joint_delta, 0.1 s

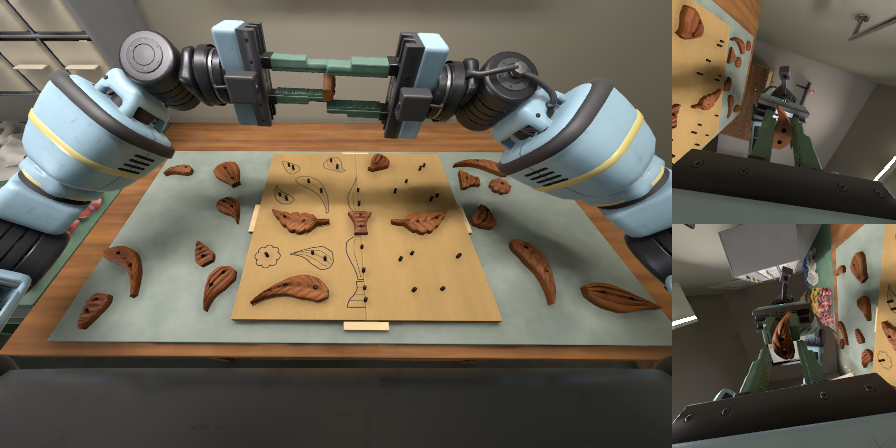R joints 105 38 -62 101 -35 35 28, 533 2 245, 1 100 4, 1 4 -100, 36. L joints 101 35 -52 95 134 -48 41, 556 21 243, -1 -100 -4, 8 -4 100, 24. Torso joints 293. Base. Head 0 55. Camera 220 0 383, 57 0 -82, 0 -100 0

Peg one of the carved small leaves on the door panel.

R500500500500500500500464 L500500500500500500500495 B500500500
